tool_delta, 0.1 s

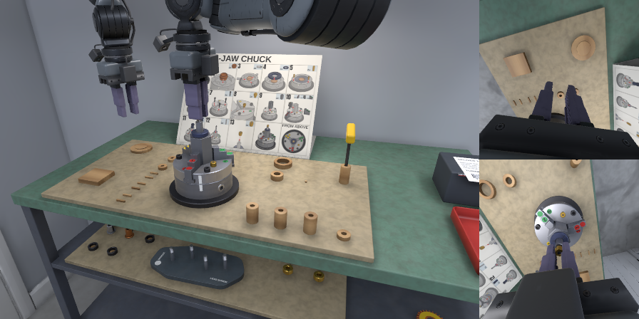R -90 185 622, 0 100 0, -41 0 -91, 13. L -292 222 776, 0 100 0, 68 0 73, 24. Base. Camera 382, -1 43 90, 100 2 0

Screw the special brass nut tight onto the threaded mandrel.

R500500501500500502487 B500500500
